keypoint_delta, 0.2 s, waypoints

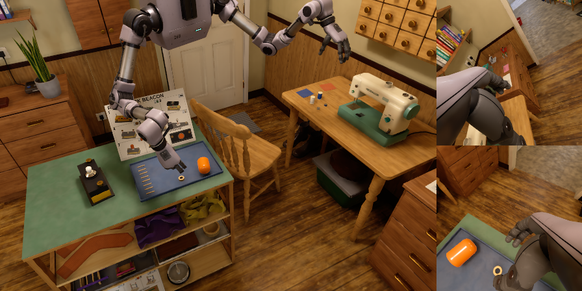R -220 877 936, 9 82 57, 52 45 -73, 60, tips 15 9 124, 24 84 125, 5 85 125, -11 40 66, -27 38 60. L 488 580 1276, 0 100 0, -64 0 77, 96, tips 15 12 123, 26 -105 124, 5 -106 125, -16 -106 122, -40 -102 103. Base. Camera 1050, -3 65 76, 100 5 0

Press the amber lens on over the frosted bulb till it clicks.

R516509508480496501507495510t500500500i500501500m500501500r500501499l500500500 L500500500500500500500500500 B500500500
